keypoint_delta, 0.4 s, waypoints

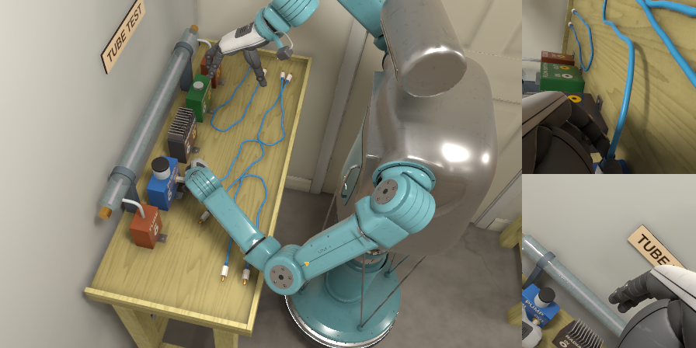R -17 691 750, 0 100 0, -98 0 21, 96, tips 15 -12 123, 21 106 124, 4 106 125. L -161 1078 731, -55 82 13, -23 0 -97, 0, tips 19 -37 105, 19 -54 107, 6 -44 64. Base. Camera 1108, 4 81 58, 100 -5 0

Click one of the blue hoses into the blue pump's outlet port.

R498501500500500500500500500 L503501499497499500497499500t500487494i502513492m500499499 B500500500
